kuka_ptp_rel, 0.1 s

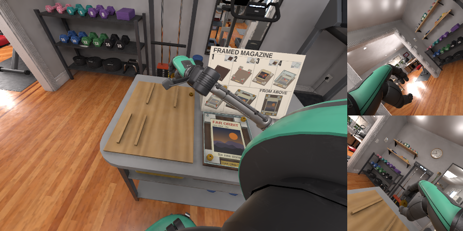R joints 2 53 3 129 5 -56 52, 539 -347 991, 58 -13 -81, 78 -19 59, 14, tips 15 31 124, 23 59 125, 6 62 125, -10 43 56, -22 42 51. L joints -2 43 8 134 6 -51 36, 526 319 1014, 66 13 -74, -74 -3 -67, 34, tips 15 -23 125, 24 -71 125, 7 -72 125, -10 -40 66, -22 -39 60. Torso joints 249. Base. Head -34 41. Camera 121 -47 1301, 54 -42 -73, -55 -83 7

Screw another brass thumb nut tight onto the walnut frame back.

R: PTP_REL {A1 -1.40, A2 0.07, A3 0.44, A4 1.57, A5 -1.53, A6 1.58, A7 -0.65}
R: GRIP(0.0)
L: GRIP(33.9)
